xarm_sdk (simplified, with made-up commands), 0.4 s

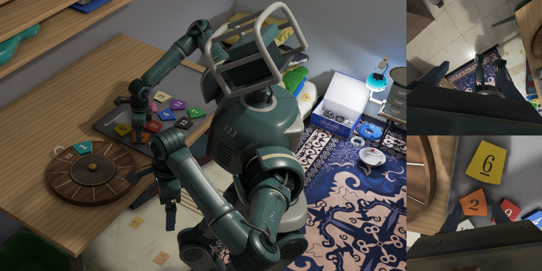R 308 -429 31, 0 0 -100, -25 -97 0, 64. L 329 259 387, 0 0 -100, 0 -100 0, 110. Base. Camera 495 1154 1412, -20 -73 -65, -98 21 6
right.set_servo_cartesian([307.6, -428.6, 30.6, 179.8, 0.0, -14.7])
right.set_gripper_position(492)
left.set_servo_cartesian([329.1, 259.2, 387.1, 180.0, 0.0, 0.0])
left.set_gripper_position(850)
base.move(0.0, 0.0, 0.0)

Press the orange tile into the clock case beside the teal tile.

right.set_servo_cartesian([307.6, -428.6, 23.6, 179.8, -0.1, -14.7])
left.set_servo_cartesian([329.1, 259.4, 387.0, 180.0, 0.0, 0.0])
